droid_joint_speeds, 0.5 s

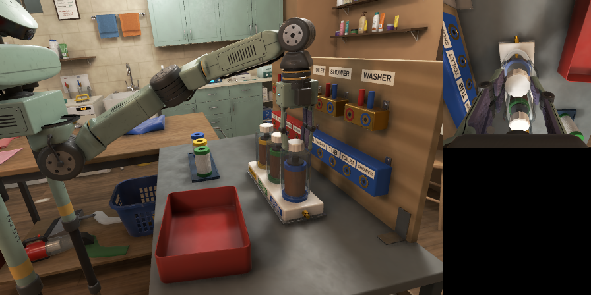R joints -12 117 95 48 67 104 -128, 845 -149 201, 0 0 -100, -100 -1 0, 42. Torso joints 618. Base. Camera 597 -746 435, 9 93 -35, 99 -13 -9

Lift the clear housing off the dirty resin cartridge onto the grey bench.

[0.04, 0.04, 0.00, -0.09, 0.00, 0.06, -0.02, 0.72, 0.000, 0.000, 0.000, 0.000]
